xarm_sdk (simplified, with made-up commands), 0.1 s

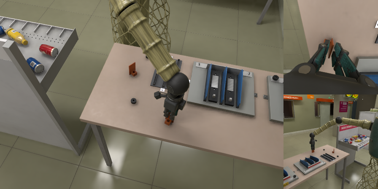R 931 -445 72, -1 0 -100, -43 90 1, 18. Base. Camera 1289 -842 990, -47 31 -83, 54 84 1
arm.set_servo_cartesian([930.6, -444.8, 71.7, 179.6, -0.2, -154.6])
arm.set_gripper_position(137)
base.move(0.0, 0.0, 0.0)

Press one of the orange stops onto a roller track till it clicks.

arm.set_servo_cartesian([929.5, -445.4, 51.9, 180.1, 0.0, -154.1])
